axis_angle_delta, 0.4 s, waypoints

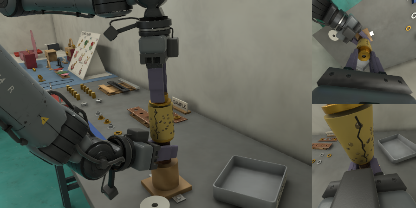R 309 -55 100, 87 36 -34, 38 -93 0, 34. L 303 -57 235, 0 0 -100, 54 84 0, 35. Base. Camera 67 -605 417, 36 87 -33, 91 -41 -7

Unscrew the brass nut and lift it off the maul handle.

right position: 0.0 0.1 0.0; rotation: -0.70 -0.71 0.00 0.2; gripper: 2.2
left position: 0.0 -0.1 0.0; rotation: -0.01 -0.01 1.00 47.6; gripper: 2.4
